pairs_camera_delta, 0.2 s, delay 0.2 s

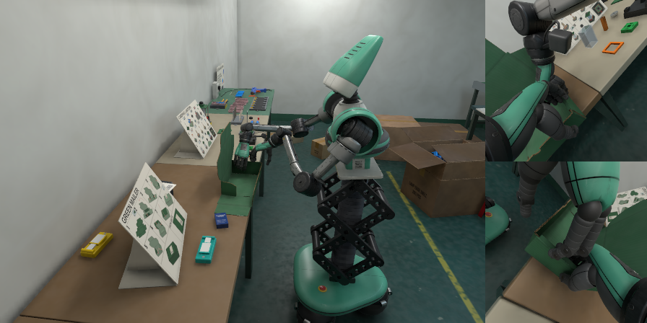R 6 34 1820, -10 86 50, -12 49 -86, 4, tips 15 39 124, 21 59 125, 4 58 124, -12 57 120, -27 57 109. L 100 -3 1779, -10 88 46, 89 29 -36, 60, tips 15 -9 124, 21 -84 126, 4 -84 123, -13 -85 121, -28 -87 109. Base. Camera 824, 0 -91 -41

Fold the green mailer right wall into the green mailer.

R: position x=+0 y=+0 z=+0 rotation rx=-0.1 ry=+0.0 rz=-0.1 grip=-4 thumb thumb_x=+1 thumb_y=+22 thumb_z=-9 index index_x=-1 index_y=-13 index_z=-5 middle middle_x=+1 middle_y=-11 middle_z=-6 ring ring_x=+1 ring_y=-4 ring_z=-2 | L: position x=+1 y=+16 z=+6 rotation rx=-0.8 ry=+0.6 rz=-1.4 grip=+1 thumb thumb_x=+0 thumb_y=+0 thumb_z=+0 index index_x=+0 index_y=+0 index_z=+0 middle middle_x=+0 middle_y=-1 middle_z=+4 ring ring_x=+0 ring_y=+0 ring_z=+0 little little_x=+0 little_y=+0 little_z=-1 | base forward=+0 left=+0 turn_left=+0.0
